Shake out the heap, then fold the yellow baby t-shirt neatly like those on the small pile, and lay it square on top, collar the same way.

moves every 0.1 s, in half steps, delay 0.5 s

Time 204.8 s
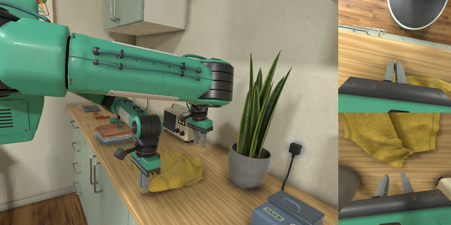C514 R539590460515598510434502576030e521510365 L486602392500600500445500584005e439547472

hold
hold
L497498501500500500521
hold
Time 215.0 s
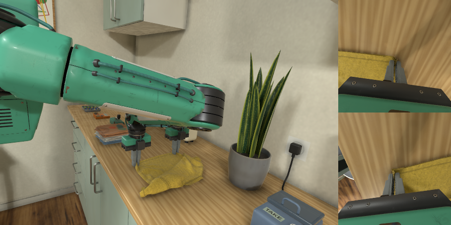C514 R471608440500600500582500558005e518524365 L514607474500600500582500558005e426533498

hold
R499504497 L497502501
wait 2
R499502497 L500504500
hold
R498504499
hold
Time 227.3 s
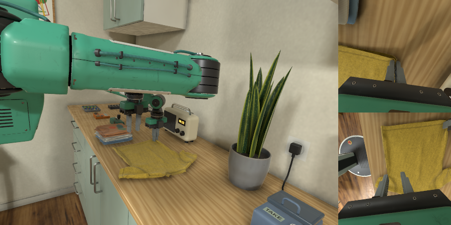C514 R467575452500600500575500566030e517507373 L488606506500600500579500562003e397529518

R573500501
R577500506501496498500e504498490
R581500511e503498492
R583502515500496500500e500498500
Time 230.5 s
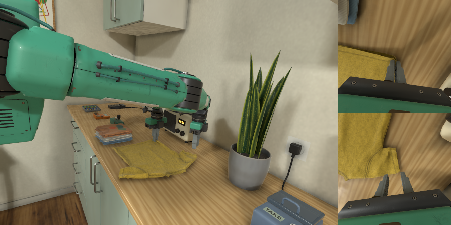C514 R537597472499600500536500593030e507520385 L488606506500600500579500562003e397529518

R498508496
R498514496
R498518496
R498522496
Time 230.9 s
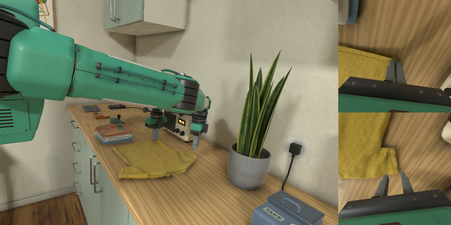C514 R537599472500600500534500594030e506521386 L488606506500600500579500562003e397529518

R499522494
R499518494
R499510494
R499504497
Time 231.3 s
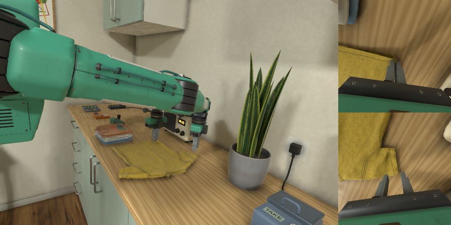C514 R537601472500600500534500594030e505522387 L488606506500600500579500562003e397529518

hold
hold
hold
hold
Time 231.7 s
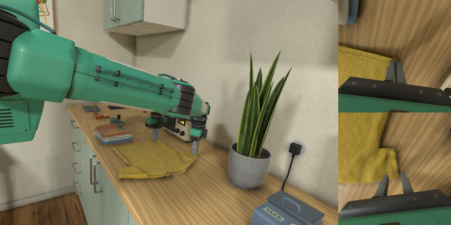C514 R537605472500600500534500594030e503525388 L488606506500600500579500562003e397529518

hold
R497496493
R495496492
hold
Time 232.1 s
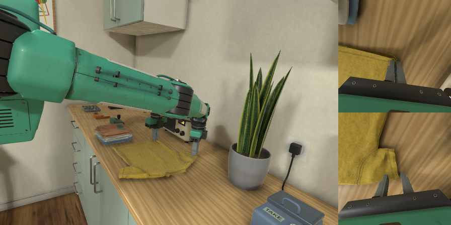C514 R537606472500600500534500594030e502525389 L488606506500600500579500562003e397529518

hold
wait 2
R498500496
R498502496
R498504496
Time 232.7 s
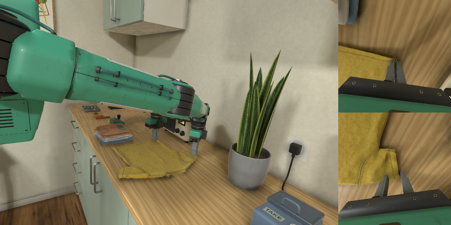C514 R537606472500600500534500594030e503525388 L488606506500600500579500562003e397529518

R498504496
R498504496
R498502496
R497502493
R497502493
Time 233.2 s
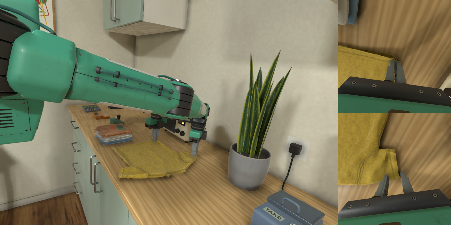C514 R537607472500600500534500594030e503525388 L488606506500600500579500562003e397529518

R499504494
hold
hold
hold
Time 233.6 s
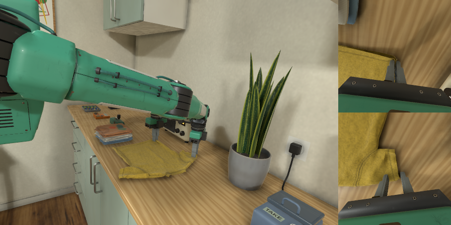C514 R537608472500600500534500594030e502526389 L488606506500600500579500562003e397529518

R498500496500500500492
hold
hold
R499502494
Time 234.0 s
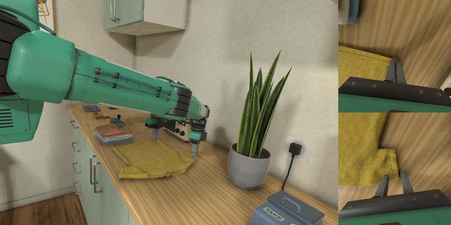C514 R537609472500600500534500594030e501527389 L487605506500600500579500562003e397529518

hold
hold
hold
hold
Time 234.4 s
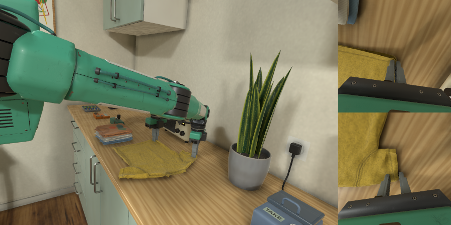C514 R537609472500600500534500594023e501527390 L487606506500600500579500562003e397529518

hold
hold
R498504496
hold
R499502494500500500497
R499502494500500500490
R498502496503500499505
R498502496503500499509
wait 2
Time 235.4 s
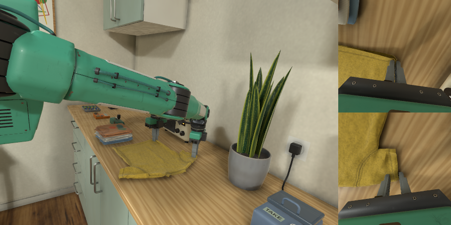C514 R537609472500600500534501594023e501527390 L487605506500600500579500562003e397529518

R499504494500500500490
R499502494500500500490
hold
hold
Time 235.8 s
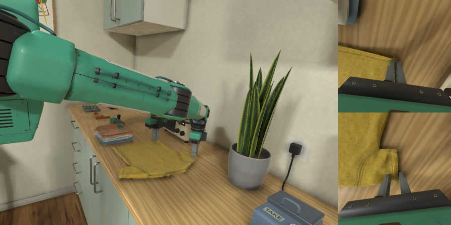C514 R537609472500600500534500594022e501527389 L488606506500600500579500562003e397529518

R498504496501500498494
R498502496501500498494
hold
hold
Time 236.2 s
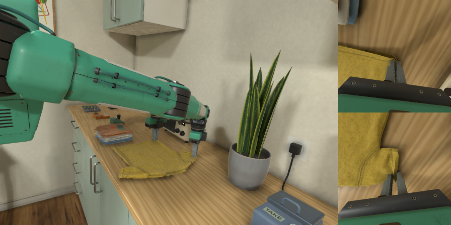C514 R537609472500600500533500594012e501527390 L487605506500600500579500562003e397529518

hold
hold
hold
hold
hold
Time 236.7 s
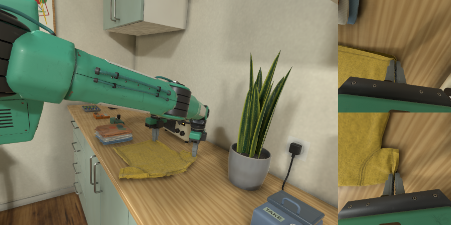C514 R537609472500600500533500594005e501527389 L487605506500600500579500562003e397529518

R499504494
hold
R499502494
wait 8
R499504494
hold
R499502494
hold
hold
hold
hold
hold
hold
R499504494
hold
R499502494
hold
hold
hold
hold
hold
R499504494
hold
R499502494
hold
hold
hold
hold
hold
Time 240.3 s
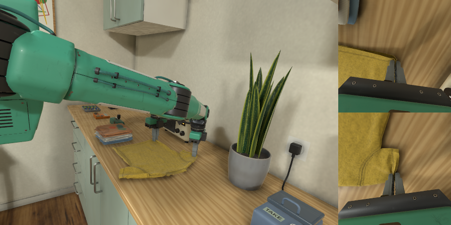C514 R537609472500600500533500594005e501527389 L487605506500600500579500562003e397529518

hold
R499504494
hold
R499502494
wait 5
R499496494500504500500 L499496497
R497486493503508499500 L499492497501498498500
R494474491504512498500 L499488497502498497500
R490462489505516496500 L498484496503500495500
R487456487505520496500 L494482494505500496500
R485452486505522496500 L493482493506500494500
R479454482505522496500 L493484493504500493500
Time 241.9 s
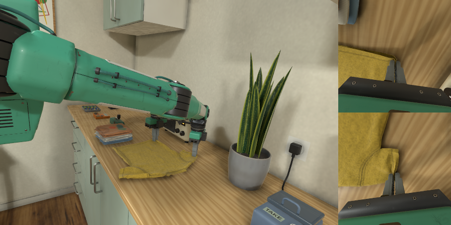C514 R537608472500600500535500594004e501527389 L488605506500600500579500562003e397529518

R473456478505522496500 L491484492503500495500
R469460473505522496500 L489484491503500495500
R468464472505522496500 L490484489505500496500
R464468470507520497500 L489486488505500496500
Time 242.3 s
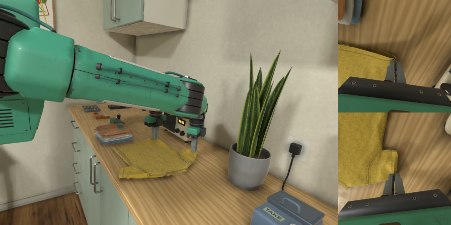C514 R535601470503600503546496589004e509522382 L487602505503600503578496562003e395528519

R463472469506520499500 L489488488503500495500
R462476466506520499500 L488490490504500493500
R461480468505518496500 L486492489
R459486467505518496500 L485494486503500495500
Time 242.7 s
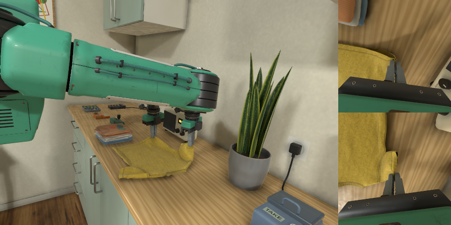C514 R529592466508600506560491580004e516516373 L485600504507600505578491562003e392527520

R458490466506520499500 L487494487503500495500
R458494466506520499500 L487496487505500496500
R458498466507520497500 L487498487505500496500
R458502466507520497500 L486500489504500493500
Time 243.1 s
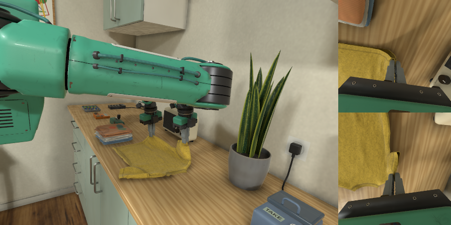C514 R522587460511599509570486570004e521512365 L483598502511599509578486562003e388526521

R458506466506520499500 L486500489504500493500
R458510466506520499500 L484502488505500496500
R461514468508520498500 L487502487505500496500e494498501
R463520469508520498500 L489504488503500495500
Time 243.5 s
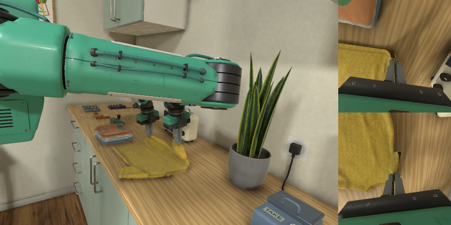C514 R513585454514598511579482558004e523510359 L480597500514598511577482561003e385526522

R464526470508520498500 L490504489504500493500
R465532473508522498500 L488510490504500493500
R470536476510522499500 L489510491506500494500
R475540479510522499500 L491512492506500494500
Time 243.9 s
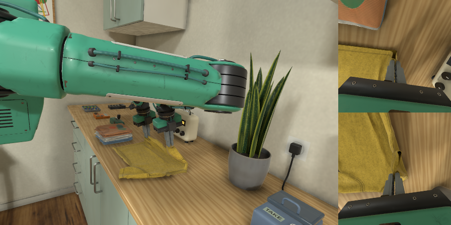C514 R504587447518597514586478545004e525511354 L477598498518597514576477561003e382527523

R482540484510522499500 L494512491503500495500
R486538489508520498500 L496512495503500495500
R491536492508516498500 L498510496503500495500
R494528494506512499500 L498508496503500495500
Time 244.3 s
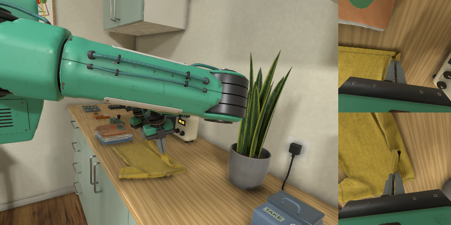C514 R497593442522596517592474529004e525515352 L475599496522596517575472560003e380527523

R498520496504510500500e496512502 L498504496
hold
hold
R499498497
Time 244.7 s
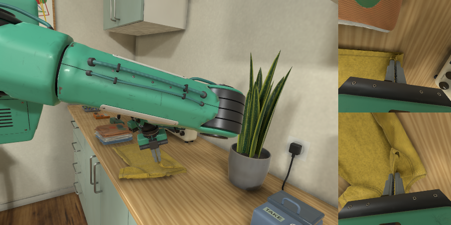C514 R494602439525595520595472513004e524523350 L474602495525595520574468559003e378529523

hold
hold
hold
R498500499
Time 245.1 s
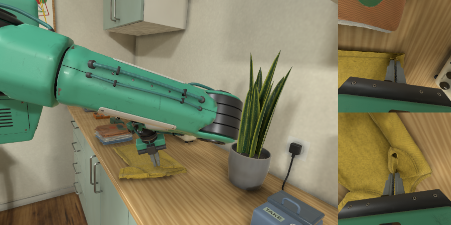C514 R493605439526594521596472507004e523526350 L474603495527594521573466559003e377530523

R500500500
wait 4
R501492498 L500496500
R503484499 L502494501
R505476503 L502490501503500499500
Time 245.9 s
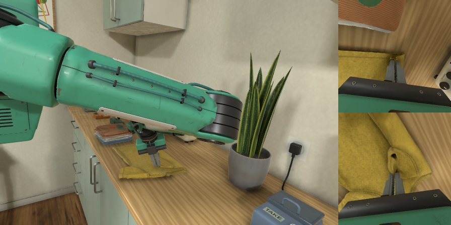C514 R493606439526594521596472507004e523526350 L474603495527594521573466559003e377530523

R508470505501500498500 L504488500
R512466508 L506488502
R517466511 L508490503
R524470515501500498500 L508492505
R531472522 L510494506
R536476525501500498500 L512494508
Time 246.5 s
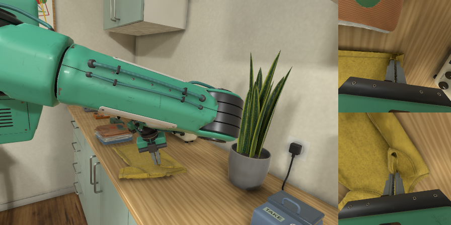C514 R494603439526594521596472507004e524524350 L474603495527594521573466559003e377529523

R536480525502500497500 L511494505
R528486520503500495500 L510496504
R517492511503500495500
R503508499507500493500 L498500499
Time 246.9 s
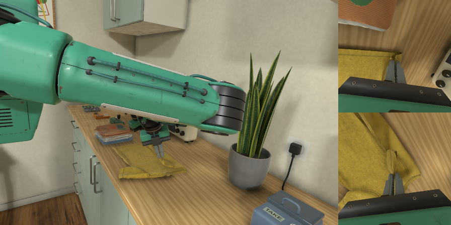C514 R498597442527594521595470507004e524521350 L476601496527594522573465558003e378529523

R491524492509500489500 L495502497
R482536484509500489500 L493506493
R479540482509500489500 L493508493
R480536483506500490500 L493510493
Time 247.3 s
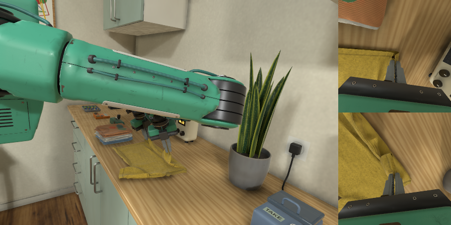C514 R505593448529593522595468507004e524518352 L478600498527594521573466558003e380528523

R483528487504500493500e496514502 L494508494
R488518490e497510501 L495506497
R492512490501500498500e498508499 L497504498
R494506494
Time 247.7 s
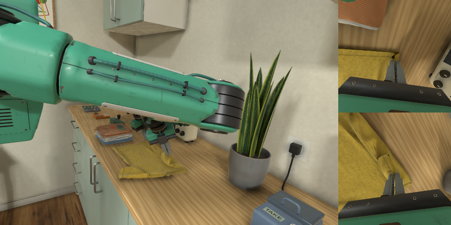C514 R504597447535590527592462505004e524521351 L478601498527594522573465558003e380529523

hold
hold
R499498497
hold
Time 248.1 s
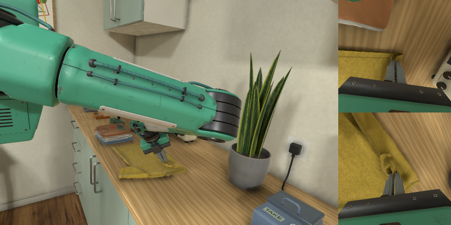C514 R500603444540587530590457504004e523525351 L477603497527594522573465558003e379530523

R499496497
R499490497500498500500 L499496497500502500500
R501482498497496501500 L499494497
R503470499493492503500 L501492498
R505460503491490504500 L501490498
R508456505490488505500 L503488499
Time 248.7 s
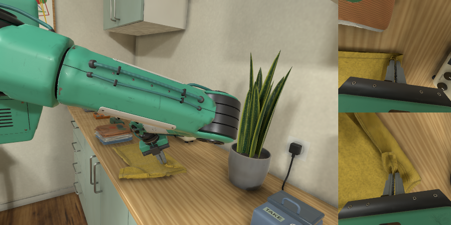C514 R500604444540587530590457504004e523526351 L477604497527594522573465558003e379530523

R512456508488486504500 L503488499
R519456512488484504500 L503488502
R523456517487484506500 L505486503
R528460520487484506500 L507486504
